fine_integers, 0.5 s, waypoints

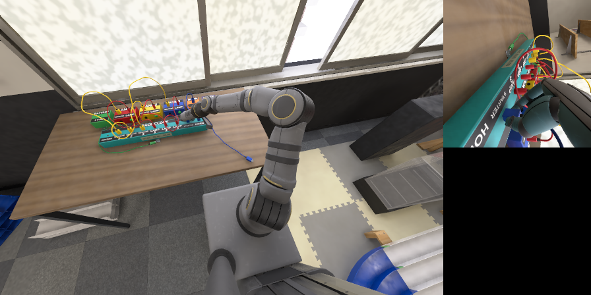R 550 199 62, 53 2 -85, 6 100 6, 1, tips 12 31 103, 13 53 105, 5 38 53. Base. Camera 6 144 626, 52 -11 -85, -21 -98 0
54961,19896,6178,986,25837,571,128,1175,3131,10333,1290,5279,10514,528,3758,5278,0,0,0

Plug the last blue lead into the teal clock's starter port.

54965,19660,4933,1392,25904,661,0,1777,6338,8533,1965,1915,8647,525,3766,5281,1,-13,1
